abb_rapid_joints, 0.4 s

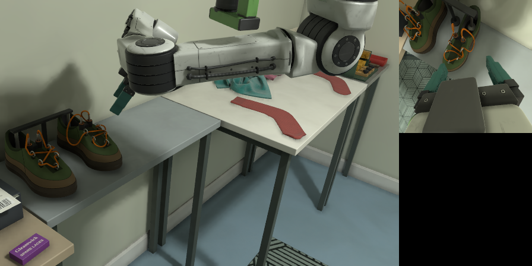R joints -76 82 92 106 -51 -90 -90, 786 268 170, 25 44 -86, 87 -49 0, 94. Torso joints 449. Camera -203 718 664, 70 -54 -47, -56 -82 10
MoveAbsJ [-76.4,81.6,92.0,105.9,-50.8,-90.4,-89.9], vmax, fine, tool0;
g_MoveTo 94.0;
Set_torso [449.3];

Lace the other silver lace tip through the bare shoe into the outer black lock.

MoveAbsJ [-76.8,80.9,89.9,103.0,-56.2,-90.0,-86.0], vmax, fine, tool0;
